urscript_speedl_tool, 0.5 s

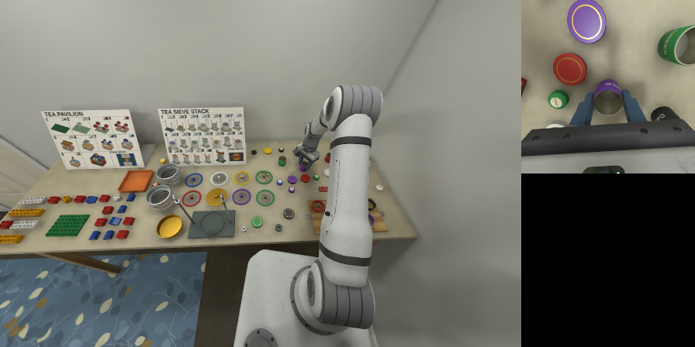R 234 699 620, 0 100 0, -62 0 78, 42. Base. Head 8 51. Camera 731, 0 78 63, 100 0 0

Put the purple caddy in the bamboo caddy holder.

speedl(in_tool([0.002, -0.078, -0.123, 0.00, 0.00, 0.00]), a=5)
rq_move(180)
set_base([0.000, 0.000, 0.000])
set_head([0.00, 0.00])
